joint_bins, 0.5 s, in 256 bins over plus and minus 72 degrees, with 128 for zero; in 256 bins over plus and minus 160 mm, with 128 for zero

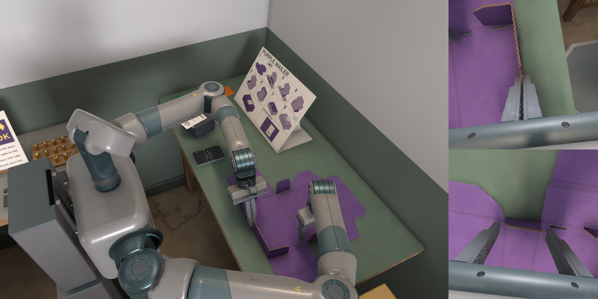R joints 95 38 -100 101 -93 79 -26, 641 -197 39, 10 0 -100, -99 2 -10, 86. L joints 87 19 -91 120 82 -71 10, 459 -76 48, 0 -34 -94, -100 2 -1, 2. Torso joints 604. Base. Camera 118 -611 1118, 27 62 -74, 91 -41 -1

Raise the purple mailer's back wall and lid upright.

128 132 128 138 123 127 135 172 128 128 128 128 128 128 127 0 127 128 128 128
